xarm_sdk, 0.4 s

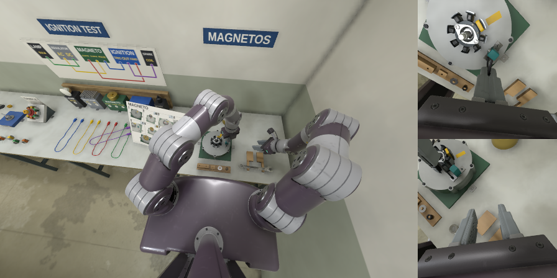R 428 -242 933, 39 48 -79, 76 -64 -1, 40. L 445 -64 936, -1 0 -100, 47 -88 0, 3. Base. Camera 9 5 1688, 49 6 -87, 11 -99 0
right.set_servo_cartesian([428.1, -242.0, 933.5, -179.1, -38.2, 49.3])
right.set_gripper_position(363)
left.set_servo_cartesian([444.8, -64.2, 936.2, -179.8, 0.7, 27.9])
left.set_gripper_position(30)
base.move(0.0, 0.0, 0.0)

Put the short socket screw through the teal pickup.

left.set_servo_cartesian([445.0, -62.0, 935.7, -180.2, 0.3, -15.1])
left.set_gripper_position(0)
base.move(-0.1, 0.0, 0.0)
